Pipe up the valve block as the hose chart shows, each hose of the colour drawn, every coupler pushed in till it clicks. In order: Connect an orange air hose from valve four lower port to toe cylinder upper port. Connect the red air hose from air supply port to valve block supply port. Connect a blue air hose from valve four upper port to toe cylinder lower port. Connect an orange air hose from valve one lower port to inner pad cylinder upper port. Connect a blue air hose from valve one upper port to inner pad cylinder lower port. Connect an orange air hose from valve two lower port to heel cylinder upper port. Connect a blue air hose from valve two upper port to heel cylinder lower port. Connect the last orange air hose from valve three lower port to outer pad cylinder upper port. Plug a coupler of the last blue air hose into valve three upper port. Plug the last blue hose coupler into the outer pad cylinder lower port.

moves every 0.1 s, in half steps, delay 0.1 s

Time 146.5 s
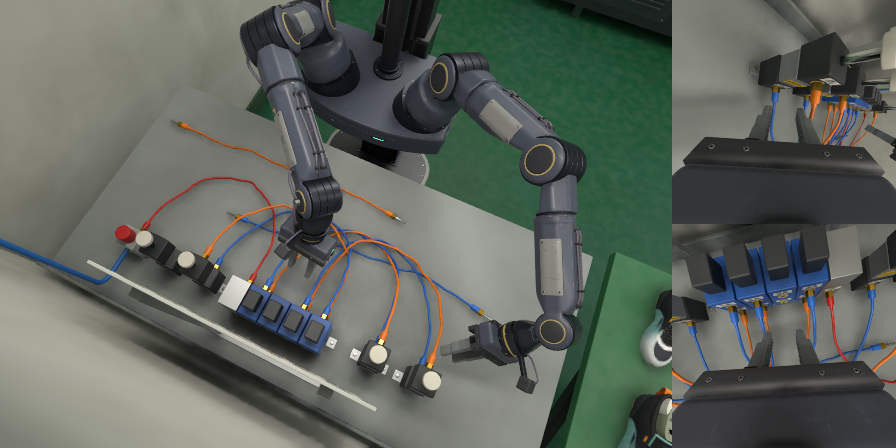C570 R478726316478592467417501556034e466648409 L562734270431570482428436526034e607667359

R436492596503532499500 L508444586497470484500
R429500593501534498500 L491466591497468484500
R424504593500536500500 L477484590498468482500
R424506593502536501500 L469492589500466483500
R424504593502536501500e474476552 L465496587501466481500
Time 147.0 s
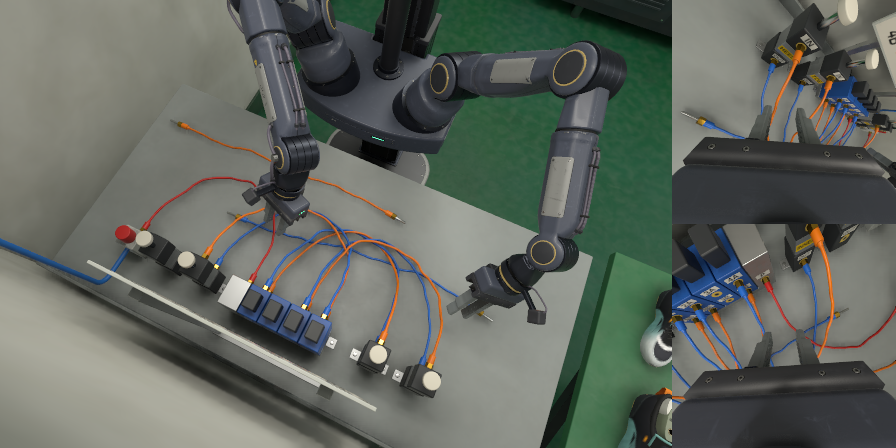C570 R462725337471592474435501576034e461639422 L562724289447577465416446508034e605644380

R425504591500536500500 L465498587503466482500
R427504590500536500500 L464498585503466482500
R435504582502532501500 L468498578504468484500
R435506580502532501500 L469498576506470485500
R435506580500532500500 L467498575506470485500
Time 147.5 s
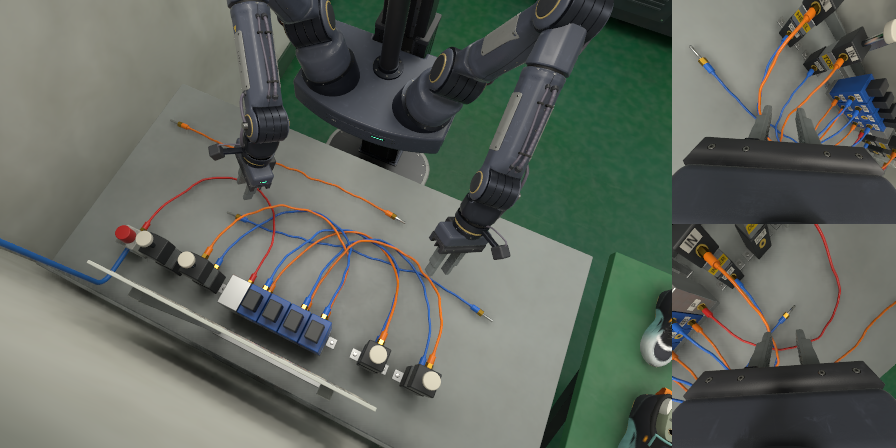C570 R443726360464592485462500592034e456633436 L554723311473584454410460480034e595630398

R435504582500532500500 L467498577506468485500
R431504585500534500500 L468498580506466485500
R428504588500534500500 L467496582508464484500
R427504590500534500500 L467498582510464485500
R427504590502534501500 L467498582510466485500
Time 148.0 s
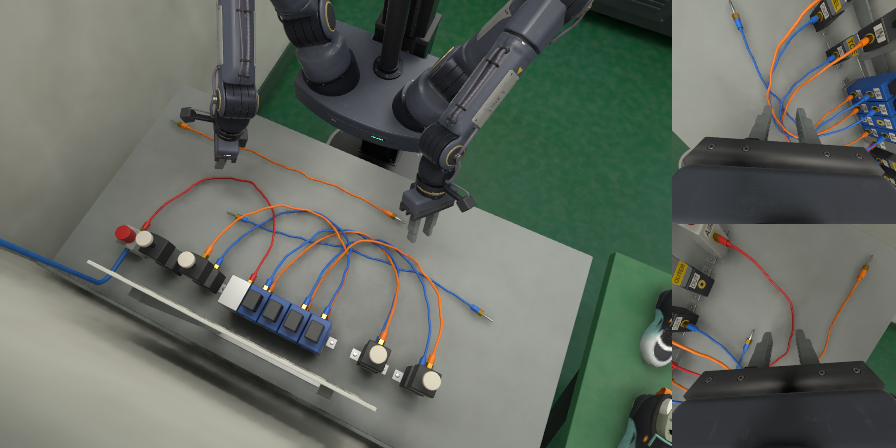C570 R423728384461592497494501600034e452629451 L544723333501589455417476450034e590627405

R427506590502536501500 L468498584510466485500
R429508591500536500500 L468502584511464487500
R431516587500534500500 L468520580513464488500e447502471
R435528582500530500500 L471540570514468490500
R443548572502524501500 L480566548514474492500
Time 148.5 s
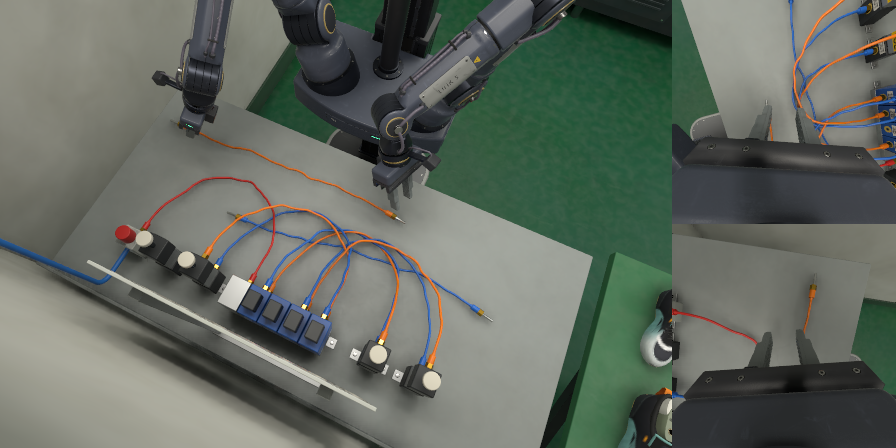C570 R404731407462592509525500597034e449629459 L536725354525591468434491425034e578627399

R453560563502518501500 L489584528508482495500
R458572555500514500500 L497598514506488496500
R463576546500510500500 L502596505504492500500
R473568539500508500500 L502580501504494500500
R480554531499506502500 L502566501503494499500
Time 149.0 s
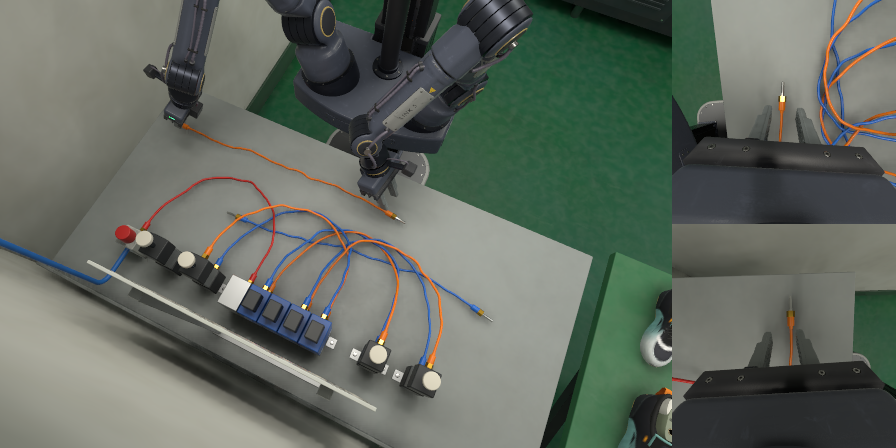C570 R393747420464592515538500593034e444633452 L533745359532592477444499417034e562631390

R489528517499504502500 L501536503
R497508507
L504500501
L502500501
hold
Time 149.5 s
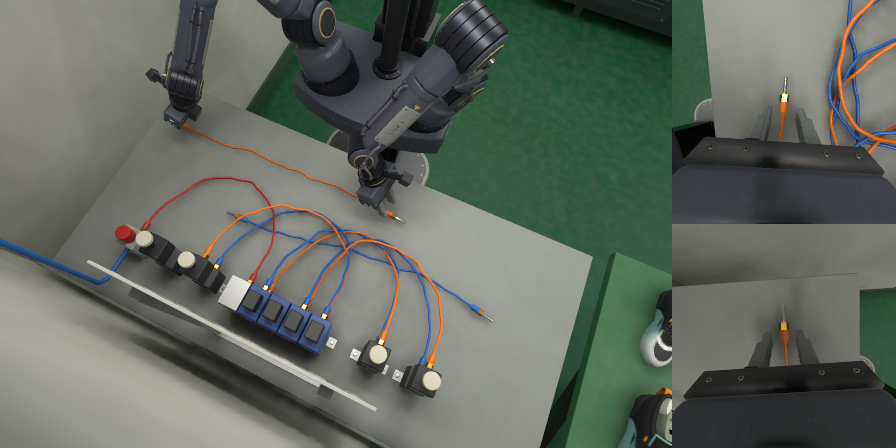C570 R390755425464592516541500591034e441636448 L534754359533592479446500416034e555635386

hold
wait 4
R504498500 L504500500
L505500498
hold
hold
